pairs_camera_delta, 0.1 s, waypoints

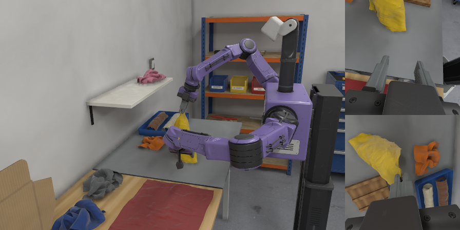R 50 -23 1557, -30 87 40, -89 -40 20, 3. L 59 170 1315, 24 40 89, 96 7 -29, 50. Base. Camera 732, -3 -95 -32

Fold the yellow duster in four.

R: position x=+9 y=-39 z=-31 rotation rx=+1.8 ry=-5.8 rz=+4.5 grip=+1 | L: position x=+0 y=+0 z=-1 rotation rx=+0.0 ry=+0.0 rz=+0.0 | base forward=+1 left=+0 turn_left=+0.0
